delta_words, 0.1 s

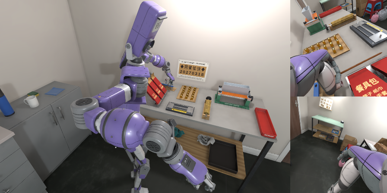R 155 509 295, 15 97 21, 82 -1 -58, 88, tips 15 -5 124, 24 98 126, 6 98 125, -10 40 66. L 240 795 1460, -30 95 -11, -89 -24 39, 0, tips 18 -37 106, 19 -51 108, 6 -45 63, -10 -43 56. Base. Camera 881, -1 54 84, 100 1 0

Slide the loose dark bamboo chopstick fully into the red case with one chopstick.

R right 0 open 1t500500500i500501500m500500500r500500500 L left 8 up 33 away 5 ccw 8 tipright 3t501494497i501505497m500500500r500500500 B500500500
